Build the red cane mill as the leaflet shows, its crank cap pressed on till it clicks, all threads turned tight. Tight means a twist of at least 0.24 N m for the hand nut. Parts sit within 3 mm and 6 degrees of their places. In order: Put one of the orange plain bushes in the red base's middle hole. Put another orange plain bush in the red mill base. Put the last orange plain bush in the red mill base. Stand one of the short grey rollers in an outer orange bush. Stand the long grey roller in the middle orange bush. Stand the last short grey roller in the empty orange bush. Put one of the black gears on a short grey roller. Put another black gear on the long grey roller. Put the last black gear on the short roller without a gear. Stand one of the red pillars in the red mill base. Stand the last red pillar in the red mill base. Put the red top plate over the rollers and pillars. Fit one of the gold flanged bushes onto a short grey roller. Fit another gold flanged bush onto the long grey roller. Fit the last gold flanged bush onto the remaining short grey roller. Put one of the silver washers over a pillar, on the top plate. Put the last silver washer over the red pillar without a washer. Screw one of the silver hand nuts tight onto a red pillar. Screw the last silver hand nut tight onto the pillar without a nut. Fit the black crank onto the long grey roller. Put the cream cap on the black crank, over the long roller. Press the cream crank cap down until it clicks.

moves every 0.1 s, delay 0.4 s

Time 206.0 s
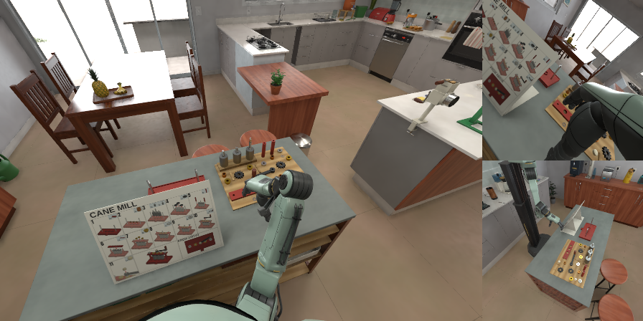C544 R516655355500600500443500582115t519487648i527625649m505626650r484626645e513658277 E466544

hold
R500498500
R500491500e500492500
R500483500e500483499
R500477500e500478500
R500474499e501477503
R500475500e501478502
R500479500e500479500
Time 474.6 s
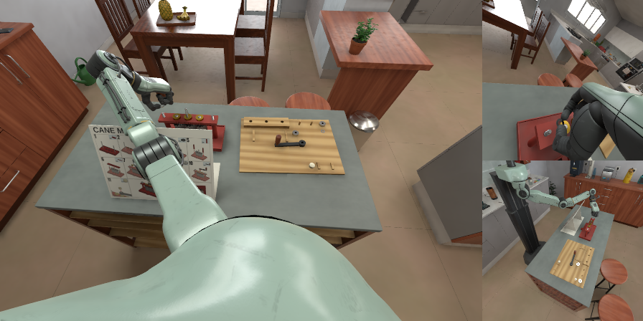C556 R418639411499600500574500567004t522538629i524569631m508553579r486551570e449601320 E511556

R501502500r500500502
hold
hold
hold
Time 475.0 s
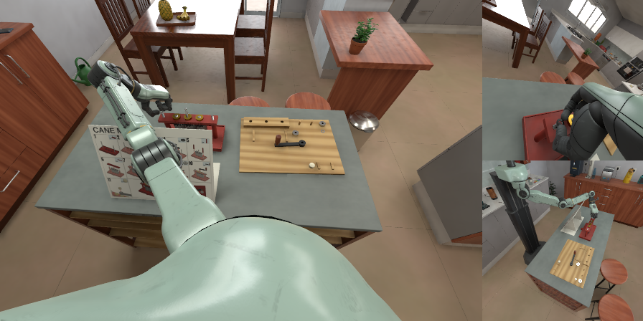C556 R417644410499600500574501567004t522538629i524569631m508553580r486550571e449602319 E511556

R502500501
R503501501501500499500
R503502500
R501503499
R500503500
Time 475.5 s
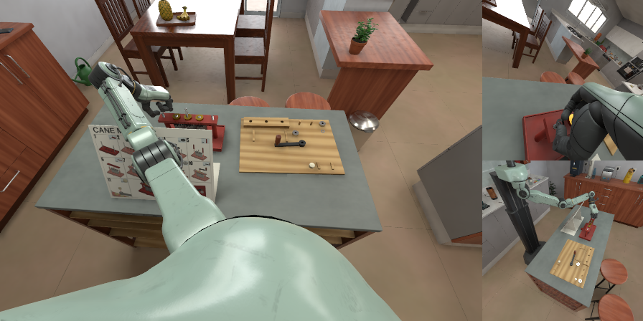C556 R417644410499600500574501567004t522538629i524569630m508552581r486550573e450602319 E511556

hold
R500501500
hold
hold
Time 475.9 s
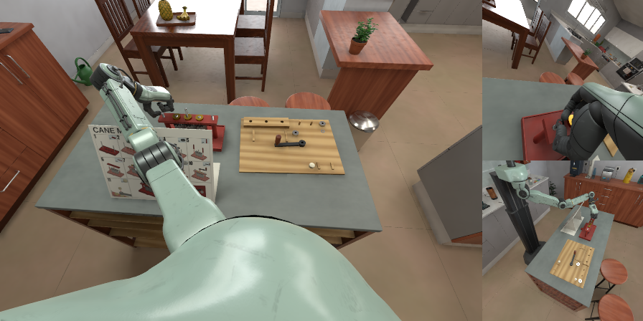C556 R418645411500600501574499567004t522538629i524569630m508552581r486550573e450603319 E511556

hold
R501501500
hold
hold
R500500501
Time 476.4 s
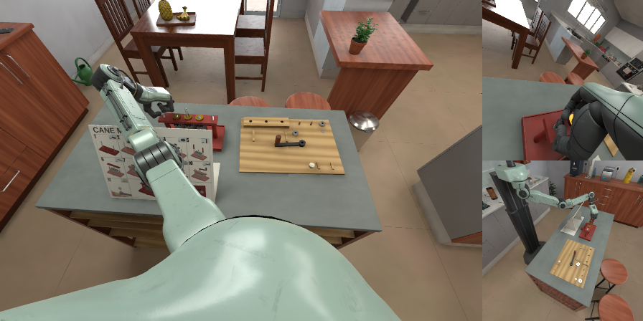C556 R418645411500600501574500567004t522538629i524569630m508552581r486550573e450603319 E511556

R500501500
R500502500
hold
hold
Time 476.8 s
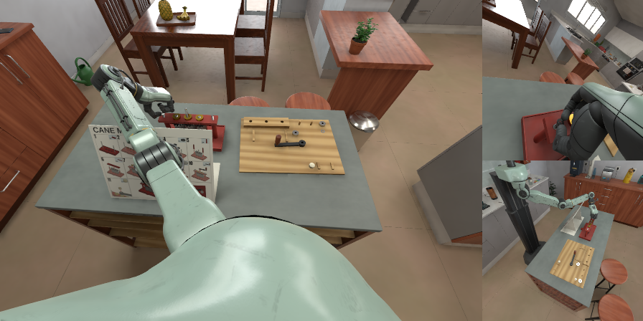C556 R418646411500600501574500567003t522538629i524569630m508552581r486550573e450604319 E511556

hold
R500502500
R500505500
R500509500
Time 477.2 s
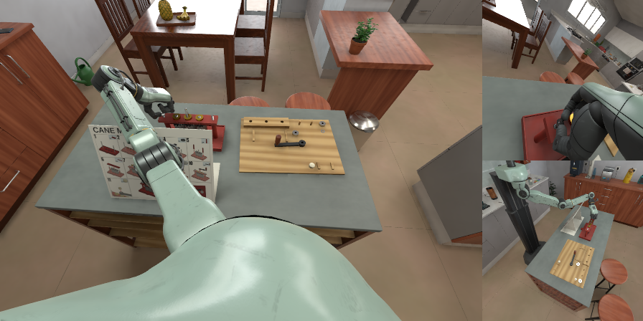C556 R418646410500600501574500567003t522538629i524569630m508552581r486550573e450604319 E511556

R500510500
R500507500
R500504500
hold
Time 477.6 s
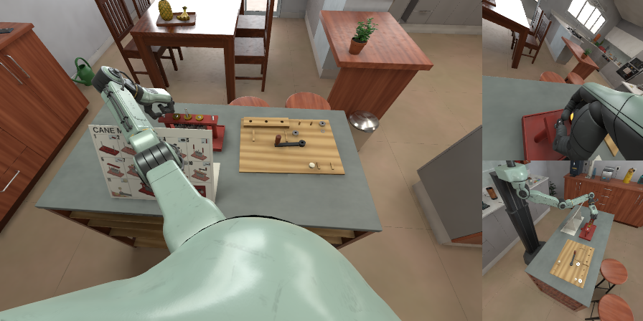C556 R418647411500600501574500567003t522538629i524569630m508552581r486550573e450604319 E511556

hold
Ri500498500m500500501
Rt500501500i500499500m500500501
Rt500499500i500500499m500500499
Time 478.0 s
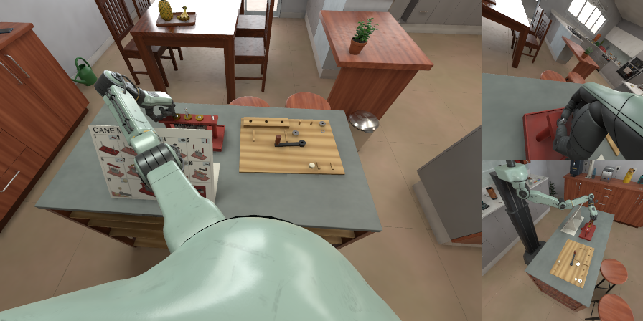C556 R418651411500600501574500567003t522538629i524569630m508552581r486550573e450605318 E511556

Ri500501499m500500499
Rt500498500i500502500
Rt500498500
Rt500496500i499503500
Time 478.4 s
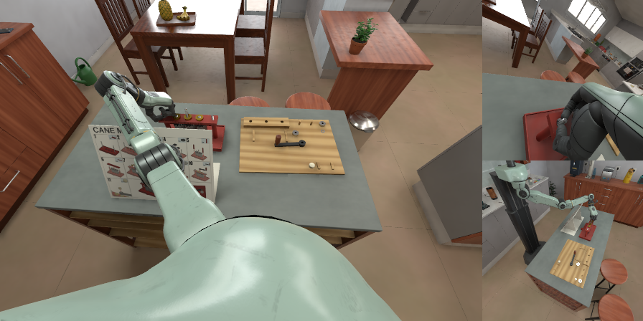C556 R418651411500600501574500567003t522538629i524569631m508552582r486550573e450605318 E511556

Rt500495500i499503500
hold
Rt500499500i500501500
Rt500501500
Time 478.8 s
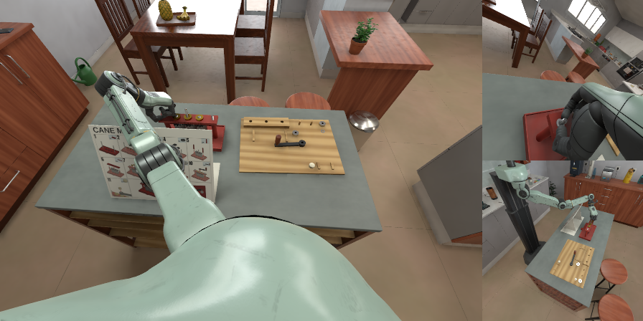C556 R418651411500600501574500567005t522537629i524570630m508552581r486550573e450605318 E511556

Rt500502500
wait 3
R501494500t500497500i499506500m500500503r500499502
R501487501m500500506r500499504
R504477504t500498500i499505500m500500506r500499505
R509469508m500500505r500499504
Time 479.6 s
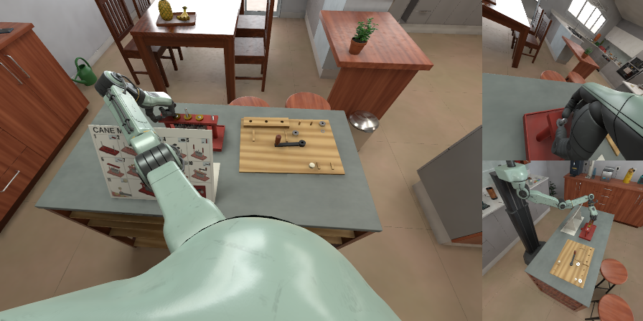C556 R418651411500600501574500567009t522535629i524573630m508552581r486550573e450605318 E511556

R519467515
R530470522r500500502
R537477527r500500501
R541483529
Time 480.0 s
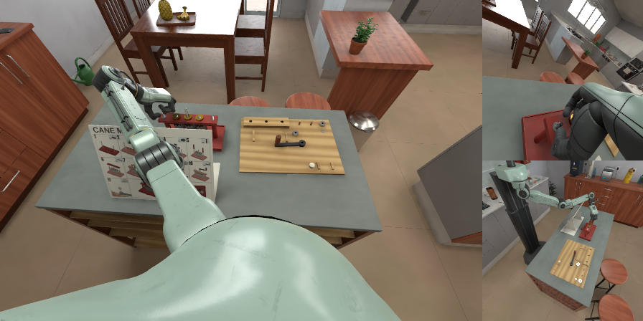C556 R419643412500600501574499567015t522532629i523580630m508552587r486549577e451602320 E511556

R543489528500501500500
R544493526
R545497524
R547499523
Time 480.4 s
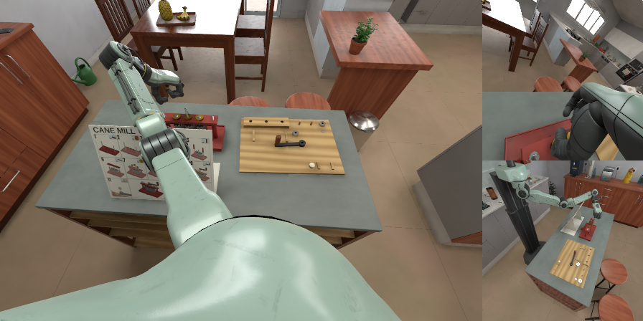C556 R433631422500600501574500567015t522532629i523580630m508552589r486548580e458596328 E511556

R548501521500501500500
R548503520
R549504518
R549506516
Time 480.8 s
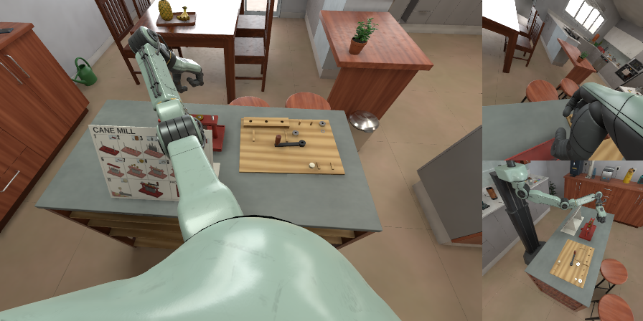C556 R450629433500600500575500567015t522532629i523580630m508552589r486548580e465593333 E511556

R550507514
R550508512501501500500
R550509509
R550510508
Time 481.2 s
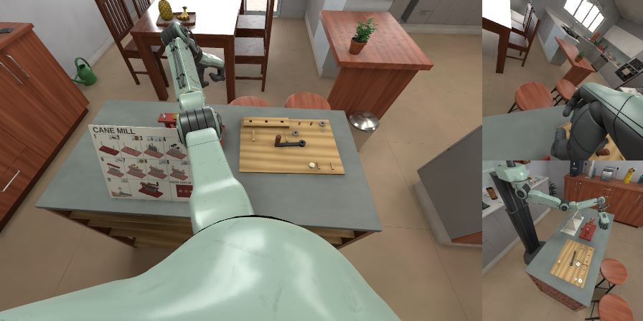C556 R474630443499600500575501566015t522532629i523580630m508552589r486548580e480590339 E511556

R551511506
R551512504500501500500
R550513501
R550513500
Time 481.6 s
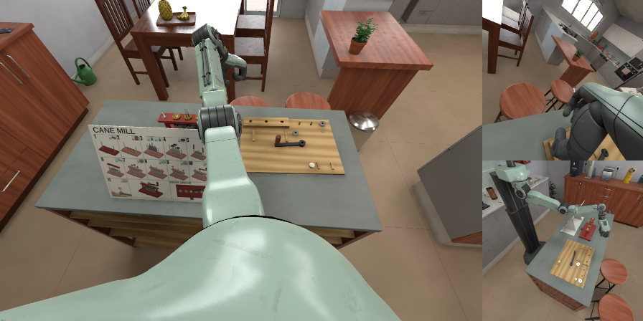C556 R496634448499600500576500565015t522532629i523580630m508552589r486548580e492591342 E511556

R550514498
R550513496
R550514493
R549515491500501499500
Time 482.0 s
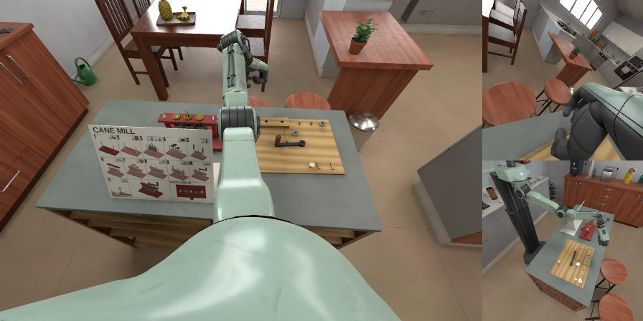C556 R519640450499600500576501565015t522532629i523580630m508552589r486548580e504593342 E511556

R548516489
R547517487
R547516486501501500500
R547516484
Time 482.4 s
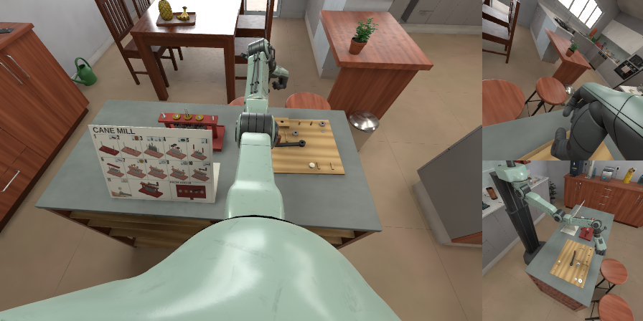C556 R542646448499600500576501565015t522532629i523580630m508552589r486548580e516598340 E511556

R546517481
R545517479
R543517478500501500500
R542518476
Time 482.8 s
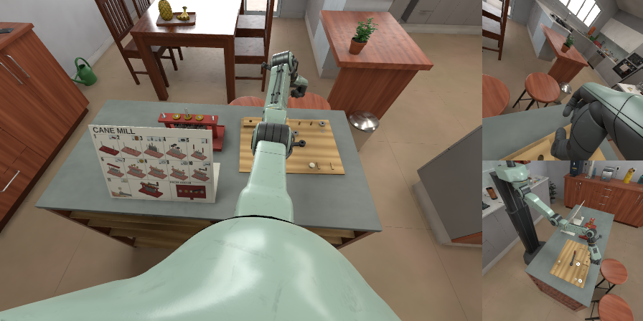C556 R563653443499600500577500564015t522532629i523580630m508552589r486548580e527604335 E511556

R541518475
R539518473
R534517474
R527516478
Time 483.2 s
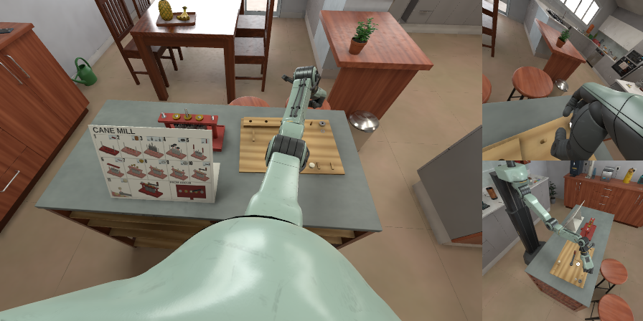C556 R583661434499600500578500563015t522532629i523580630m508552589r486548580e536610329 E511556

R516514486
R506511494
R501507499
R500503500
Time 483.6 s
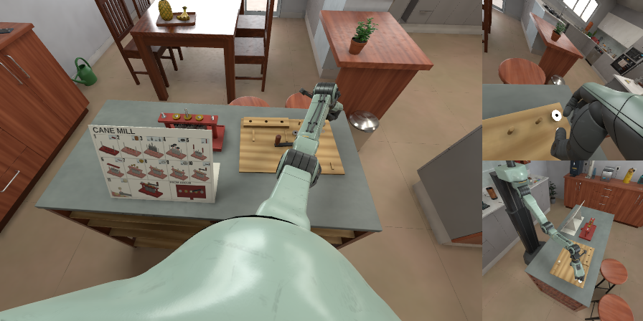C556 R600669423499600500578500563015t522532629i523580630m508552589r486548580e543617322 E511556

R500501500
hold
hold
hold
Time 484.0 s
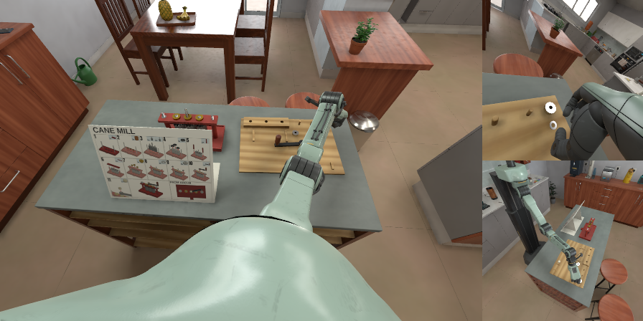C556 R603673420499600500578500563015t522532629i523580630m508552589r486548580e544618320 E511556

R501501502
R502504503
R503507504
R503511504
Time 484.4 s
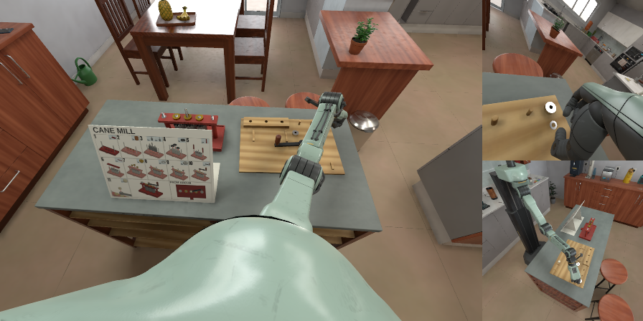C556 R603674420499600500578500563015t522532629i523580630m508552589r486548580e544618320 E511556

R502514503
R500516500
R500514499
R500511500
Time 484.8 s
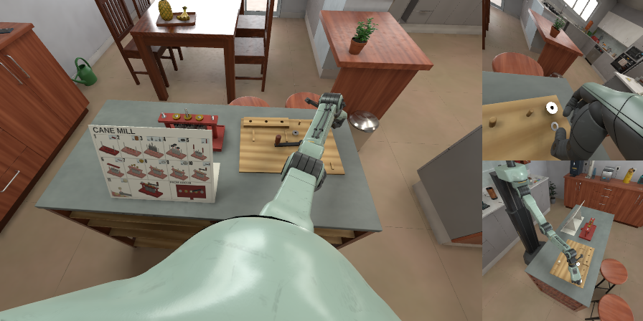C556 R604676422499600500578500563015t522532629i523580630m508552589r486548580e545616322 E511556

hold
hold
Rt500502500i500499501
Rt500505500i500496501
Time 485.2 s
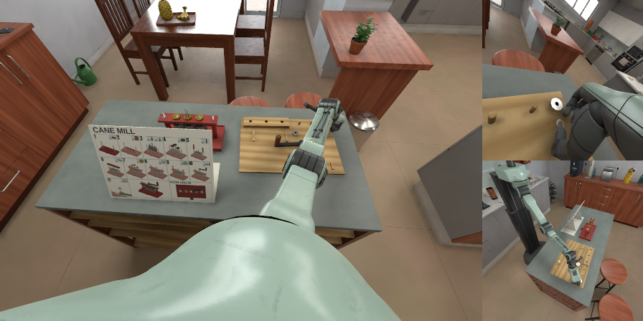C556 R604683422499600500578500563015t522532629i523580630m508552589r486548580e545613323 E511556

hold
Ri500495501
Rt500502500i500495500
Ri500495500
Rt500502500i500495500
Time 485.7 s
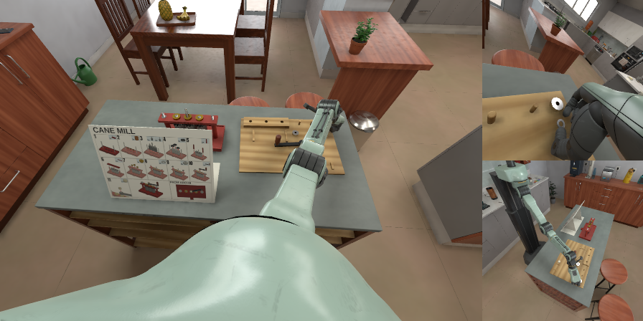C556 R604683422500600501578500563012t522534629i523578630m508552589r486548580e545613323 E511556

Rt500503500i500496501
Ri500496501
Rt500500499i500499499
Rt501502498i501497498m500500497r500500497
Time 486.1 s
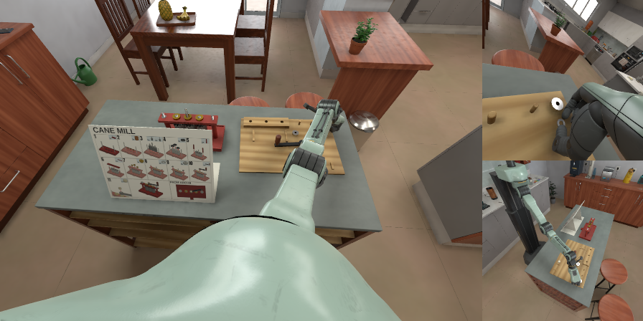C556 R604683422499600500578500563005t522538629i524571630m508552589r486548580e545613323 E511556

Rm500500496r500500496
Rt501504499i501496499m500500496
R500501500m500500496r500500497
Ri500498500m500500496r500500497
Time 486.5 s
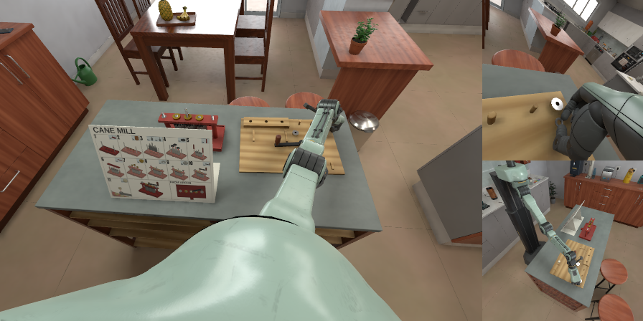C556 R604683422499600500578500563003t522539629i524569630m508552589r486548579e545613323 E511556

Rt500502499m500500496r500500497
Ri500498500m500500496r500501497
R500500500t500502500m500501497r500501497
R500496500m500501498
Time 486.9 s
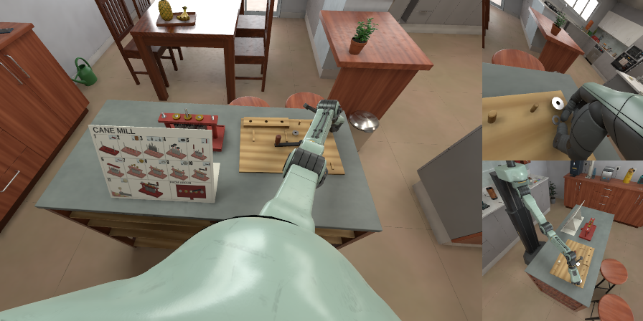C556 R604683422499600500578500563000t523542628i525565629m508552583r486548575e545613323 E511556

R499491500t500502500i500499500r500501498
R495486500i500499500
R489483499500498500500t500502500i500498500r500501499
R478481498500494500500t499501502i500500502m500499512r500498510
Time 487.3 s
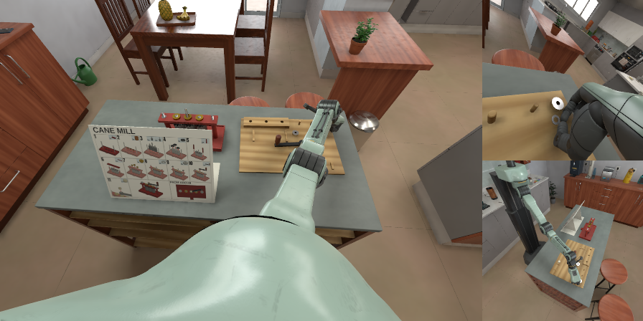C556 R604683422499600500578500563000t523544627i525563629m508553579r486549571e545613323 E511556

R476484498500493500500t499503502i500500502
R487493499499496500500t500504501r500499508
Rt500501499i500499499
Rt500502498i500497498m500500498r500500499
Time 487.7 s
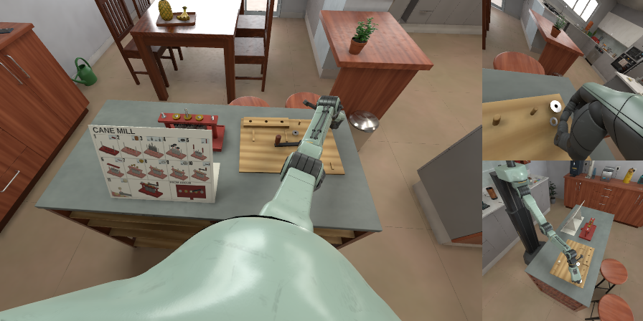C556 R602678422500600500577500564000t523545627i525562629m508553578r486550569e544617321 E511556

R500500500500500500500m500500496r500500497
R500498500r500500496
Rm500500496r500500497e500505500
Rr500501497e500509500
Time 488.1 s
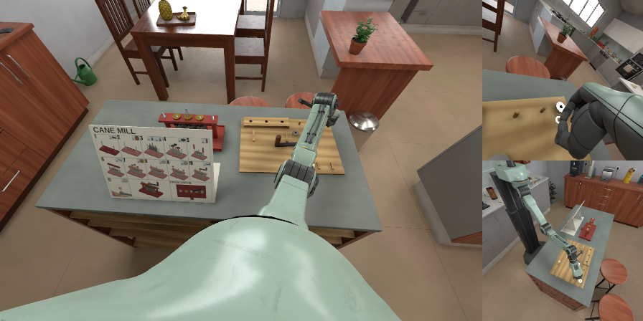C556 R595674421500600500573500569000t522547629i525563631m508552590r486548579e541622319 E511556

R500500500m500500497e500511501
Re500511501
Re501513502
Re501514502
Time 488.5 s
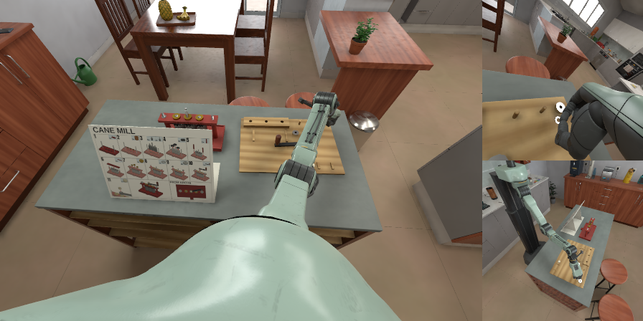C556 R596672421500600500573500569000t522547629i525562630m508552585r487548575e541622319 E511556

Re501515502
Re501515503
Re502515503
Re502515503
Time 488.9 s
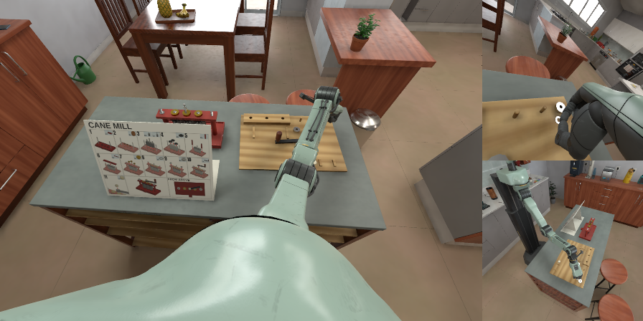C556 R595667421500600500573500569000t522547629i525562630m509552583r486549574e541621320 E511556

Re502515504
Ri500499499e502514504
Re502512503
R500500500t500501499e501510503
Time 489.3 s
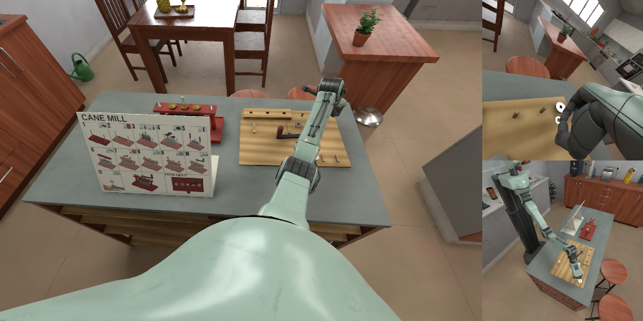C556 R595657421500600500573500569000t522547629i525562630m509552583r486549574e541620321 E511556

Re501509503
R500500500e501508502
Re501505502
R500501500
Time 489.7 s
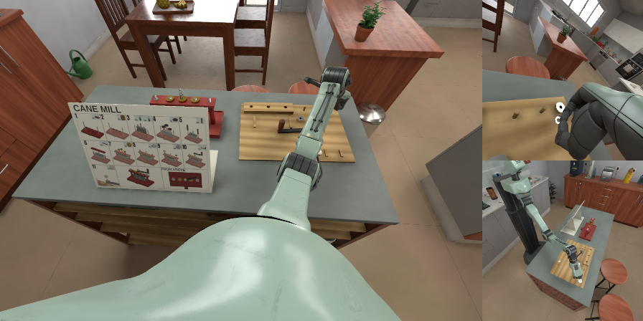C556 R595649421500600500573500569000t522547628i525563630m509552583r486549574e542617322 E511556

hold
hold
hold
R500498500500504500500i500499500
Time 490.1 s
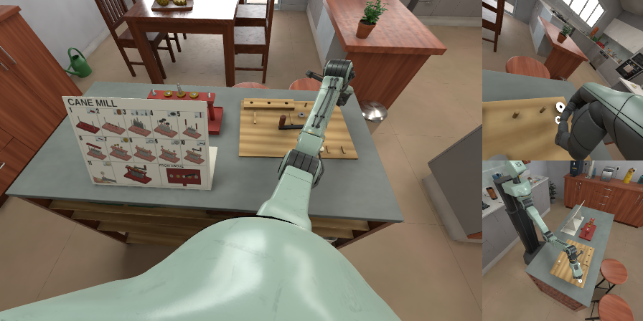C556 R595643421500600500573500569000t522547628i525563630m509552583r486549574e542615323 E511556

R501495501500509500500t500496500i499506500m500500502r500500502
R502493501500512500500t500489501i498514501m499500505r500499505
R502493501500515500500t500486502i498516500m499500506r500499506
R503493502500516499500t500490500m500499504
R504494503500516499500i499505500m500500502
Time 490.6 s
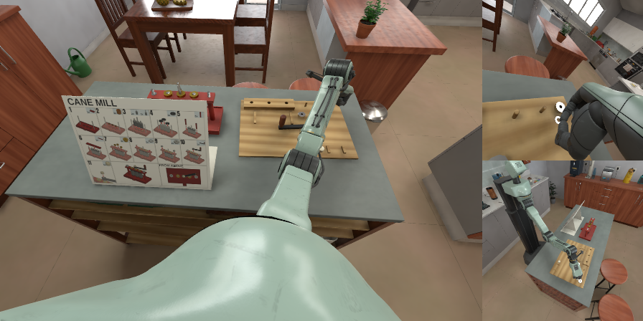C556 R596643421500600500576500565000t522547628i525563630m509552583r486549574e542614324 E511556

R505496503500516500500
R505499503500516500500
R504502502499516500500
R502506501499515500500
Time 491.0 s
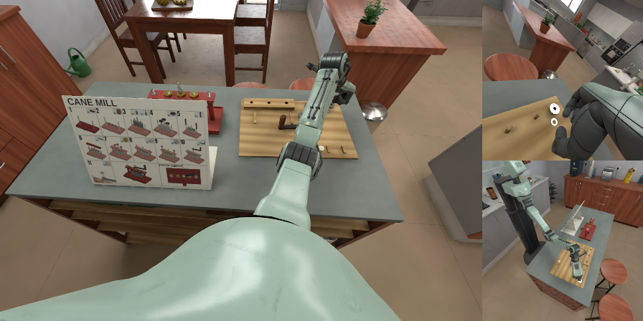C556 R597640422500600500589500547013t522533629i523580630m508552589r487548580e541608329 E511556

R501508501500509499500
R500509500500504499500
R500506500
R500503500
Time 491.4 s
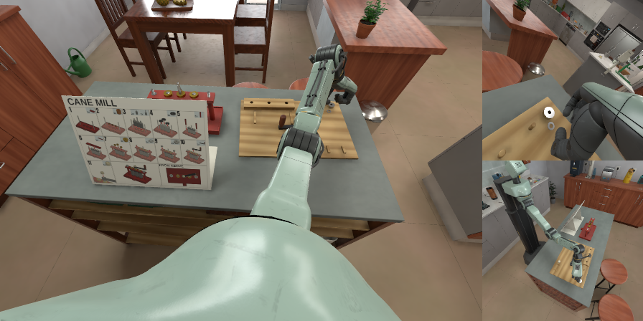C556 R599640423500600500597500523014t522533628i523580631m508552589r486548580e540599334 E511556

R500502500
hold
hold
hold
